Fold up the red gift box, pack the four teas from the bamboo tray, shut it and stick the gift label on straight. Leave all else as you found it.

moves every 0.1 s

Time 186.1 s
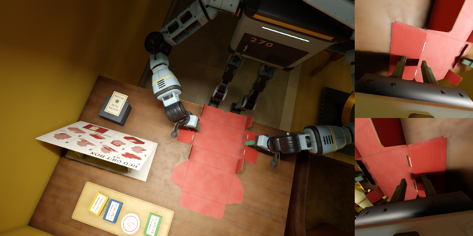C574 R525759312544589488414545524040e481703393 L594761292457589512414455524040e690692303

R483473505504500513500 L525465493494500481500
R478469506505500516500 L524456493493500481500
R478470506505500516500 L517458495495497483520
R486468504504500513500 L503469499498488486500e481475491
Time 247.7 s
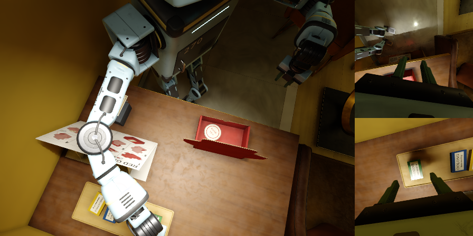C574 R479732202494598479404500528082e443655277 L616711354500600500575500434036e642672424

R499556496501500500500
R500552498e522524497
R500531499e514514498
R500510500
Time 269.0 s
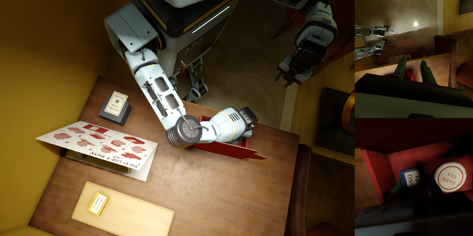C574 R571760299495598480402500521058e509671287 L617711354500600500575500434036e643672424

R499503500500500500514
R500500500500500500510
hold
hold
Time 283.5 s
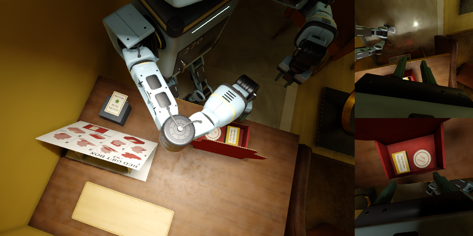C574 R561724317496598482402500520097e503655282 L616711354500600500575500434036e643672424

B501505494
B501508489
B501512484
B502515480
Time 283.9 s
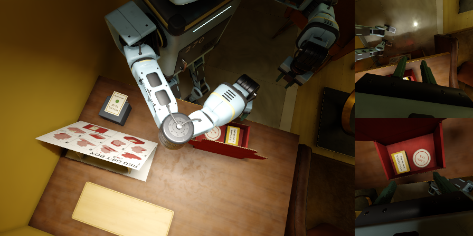C574 R561724318496598482403500524097e503655284 L618711352500600500573500431036e646672422

B503518477
B503521473
B503523469
B503526465
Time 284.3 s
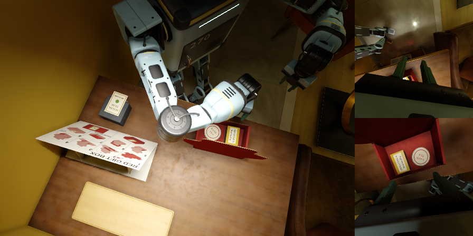C574 R562724319495598482405500530097e501655290 L621711349500600500568500427036e655672415

B504528462
B505530460
B505532458
B505534455
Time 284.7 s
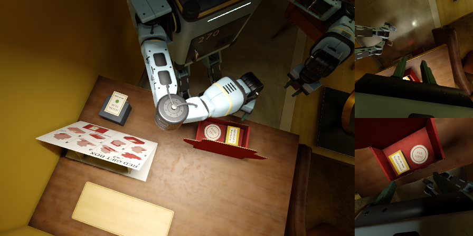C574 R563724320492598483410500543097e499655300 L625711342500600500557500418036e667672405

B505536453
B506536452
B506537450
B506538450
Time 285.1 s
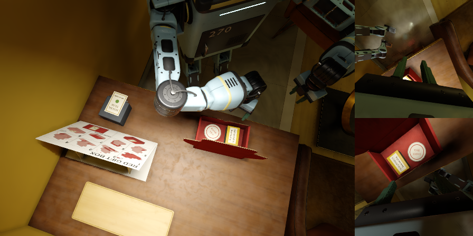C574 R565724322490598484417500556097e498655311 L630711335500600500544500410036e680672390

B506538450
B506538450
B506537450
B506537450
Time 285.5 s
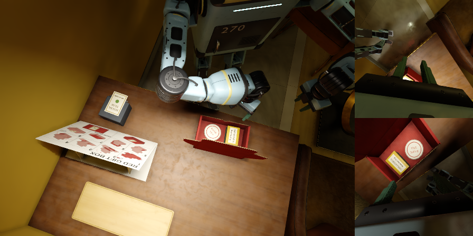C574 R567724324487598486427500568097e499655323 L633711326500600500530500405036e691672372

B506536452
B506535453
B505534455
B504532458
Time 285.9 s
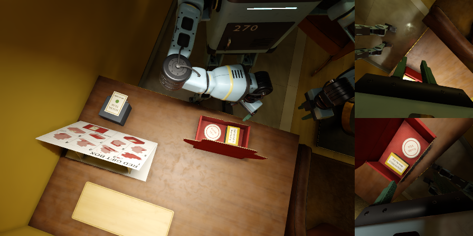C574 R569724324486598488436500577097e502655334 L634711318500600500517500401036e699672355

B504530461
B504527464
B504524467
B503522471
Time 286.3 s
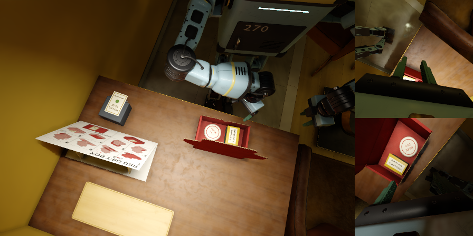C574 R571724325484598490447500585097e505655342 L635711310500600500504500400036e703672340

B503520474
B502517477
B502513482
B501510487
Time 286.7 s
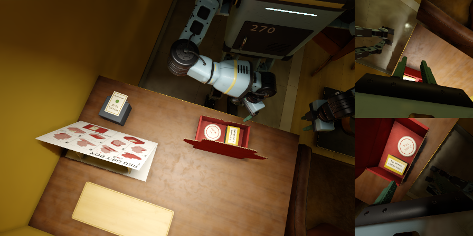C574 R571724325484598491453500588097e507655347 L635711306500600500498500400036e705672331

B501507491
B500504495
hold
hold
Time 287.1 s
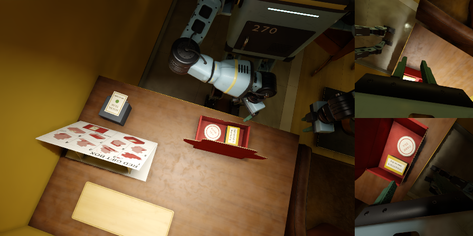C574 R572724325483598491455500589097e508655348 L635711305500600500495500400036e705672329

hold
hold
hold
hold
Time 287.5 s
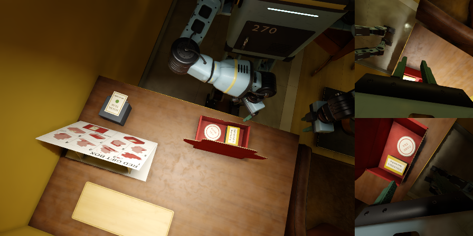C574 R572724325483598491455500589097e508655348 L634711305500600500495500400036e705672329

hold
hold
R492493495501486502460 L481511497501502505540
R484485491503472503460 L462523494502504511540
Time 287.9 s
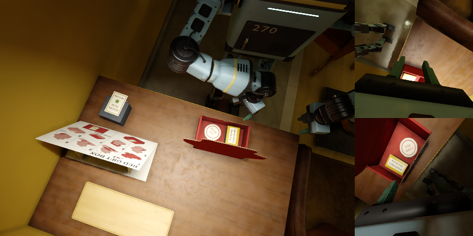C574 R571723325483598490447499585088e507654349 L631713305497600500494500400046e704673328

R481483489503468504462 L455527493502505512540
R482483489503467504500 L454526493502505513536
R482482489503467504500e487484509 L455526493502505513500
R482483490503468504500e487484510 L456526493501505513500
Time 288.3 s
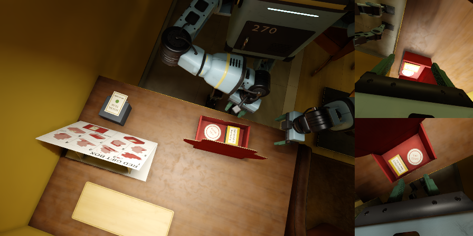C574 R561714319483598486410491543050e501648353 L609726300476597505486502401096e694682327

R483483490503468504500 L456526493501505513500
R483483490503467504500 L457527494501504513500
R482483489503467504500 L462532496501503510500
R482483489503467504500 L471534499501502506500
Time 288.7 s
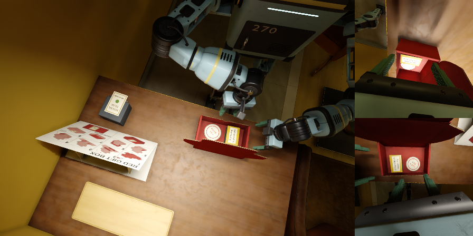C574 R554707314486597482401485494050e494643357 L592740298462592509480501402096e683691328

R483483490503468504500 L484523500500501503500
R483483490503468504500e489489512
R483483490503467504500
R484484490502467504500
